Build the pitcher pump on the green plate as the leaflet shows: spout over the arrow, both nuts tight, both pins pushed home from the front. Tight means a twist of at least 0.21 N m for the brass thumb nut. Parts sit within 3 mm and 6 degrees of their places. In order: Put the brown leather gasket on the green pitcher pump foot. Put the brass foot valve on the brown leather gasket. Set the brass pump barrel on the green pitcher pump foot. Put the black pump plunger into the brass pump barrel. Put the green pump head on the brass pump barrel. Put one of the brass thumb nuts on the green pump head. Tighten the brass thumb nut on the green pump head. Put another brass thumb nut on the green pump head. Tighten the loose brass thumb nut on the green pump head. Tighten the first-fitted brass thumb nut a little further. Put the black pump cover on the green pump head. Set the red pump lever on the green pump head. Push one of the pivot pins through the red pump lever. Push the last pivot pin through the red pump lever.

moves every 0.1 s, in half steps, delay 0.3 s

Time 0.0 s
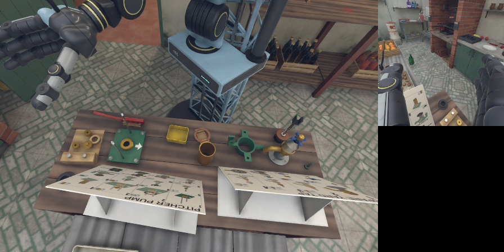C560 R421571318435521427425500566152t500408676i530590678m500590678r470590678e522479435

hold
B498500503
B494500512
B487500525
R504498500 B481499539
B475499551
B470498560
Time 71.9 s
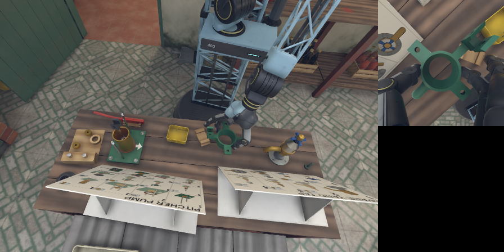C560 R544668338474594478438501579072t500450676i530595676m500546678r470595676e593503404

R392440499e429478519
R390440498500502500500
R389442500
R392442499499502502500
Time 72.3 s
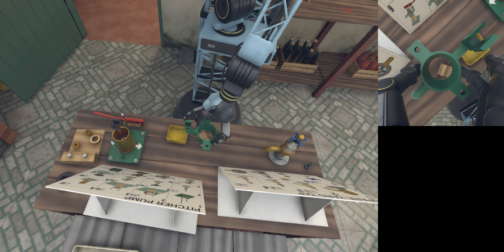C560 R522657338473594479439500579072t500450676i530595676m500546678r470594676e578497407

R391442501499502502500
R391440501
R392442499
R390440498499502502500
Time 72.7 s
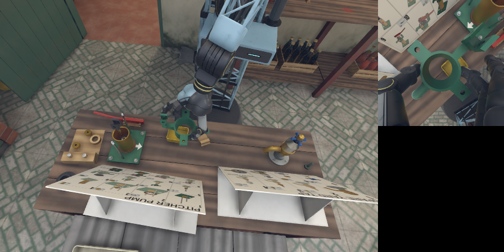C560 R500646338473594480439500580072t500450676i530595676m500546678r470594676e565493410

R391442501
R391440501
R391442501500502500500
R394446498
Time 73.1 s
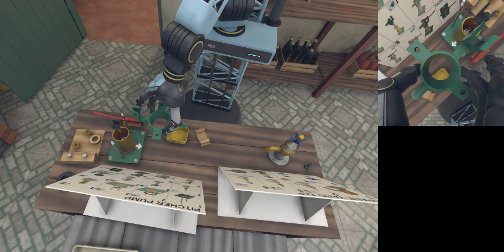C560 R478635337473594480440500580072t500450676i530595676m500546678r470594676e555492412

R401454499
R416474500499502502500
R433502501
R455538501
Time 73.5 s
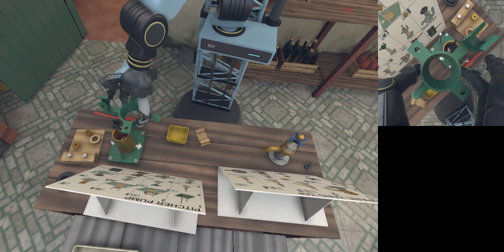C560 R456625337473594480441500581072t500450676i530595676m500546678r470594676e545493411

R478568500
R493580501
R502578501
R504562502
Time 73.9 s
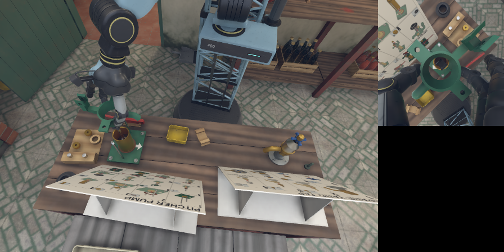C560 R443629336473594480441500581072t500450676i530595676m500546678r470594676e537497405

R503540504
R504520502
hold
hold
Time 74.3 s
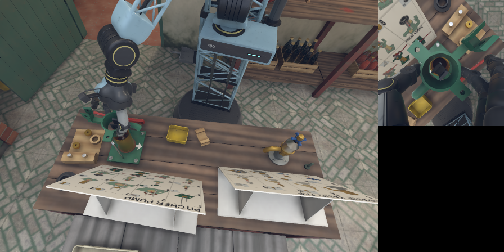C560 R443644336472594480442500581072t500450676i530595676m500546678r470594676e532502399

hold
R501496503
R501500503
R501510503
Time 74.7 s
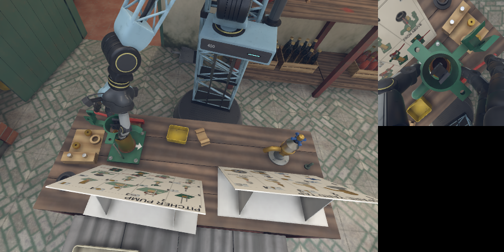C560 R443646337472594480442500581072t500450676i530595676m500546678r470594676e532503399

R502516501
R502524501
R502524501
R502522501
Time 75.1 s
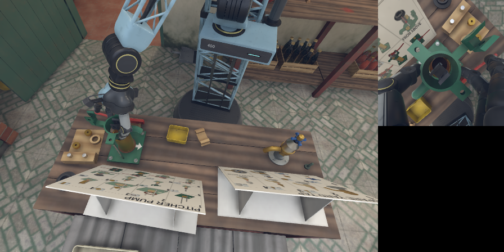C560 R443649337472594480442500581072t500450676i530595676m500546678r470594676e531504398

R501516503
R501508503
R502502501
hold
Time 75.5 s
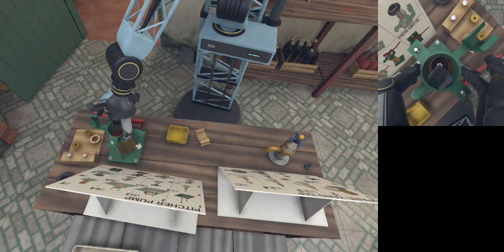C560 R443655337472594480442500581072t500450676i530595676m500546678r470594676e528506395

R502496501
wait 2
R500500500t500516498m500476496
Rt500499500m500499500
Rm500501500
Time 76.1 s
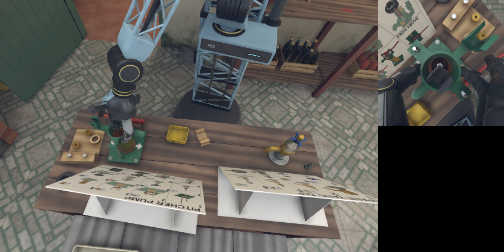C560 R443656337472594480442500581073t500450676i530595676m500546678r470594676e527506395

hold
Rt500499500
Rm500499500
Rt500495501i500502499m500504500r500502499
Rt500487500i500516492m500508500r500515492
Rt500486500i500517491m500512500r500520489
Rt500489499i500516490m500509500r500517490
Ri500508494m500504500r500514490
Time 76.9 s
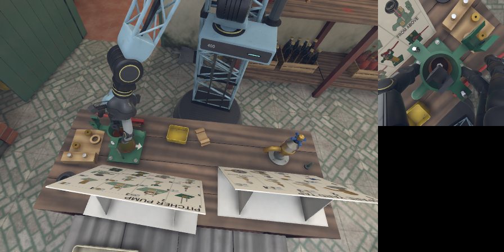C560 R443656337472594480442500581081t500445677i530596676m500550678r470596675e528506395

Rt500499499i500508494r500511491
Rr500509493
Rt500502500i500511490
Rt500502500i500508493
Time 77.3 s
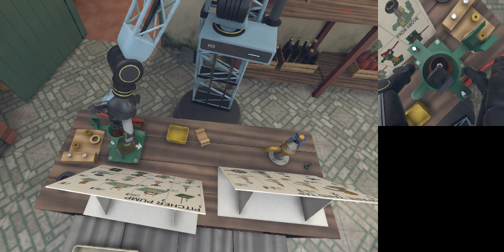C560 R443656337472594480442500581104t500432676i530612667m500560678r470617663e527506395

R500498500t500502500i500505496
R500488500t500503500
R500476500t500503500i500504496
R500454500
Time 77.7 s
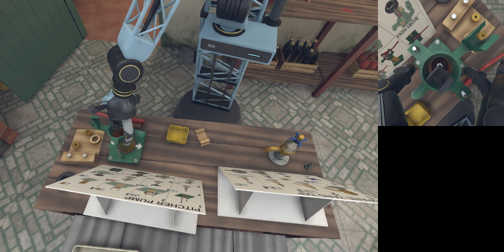C560 R443656337472594480442500581102t500434676i530620661m500560678r470625657e528506395

R500436500i500502498m500499500
R497418501503494499500t500504500m500495500
R492412498504490497500t500508500m500492500
R474426494507482495500t500510500m500489500
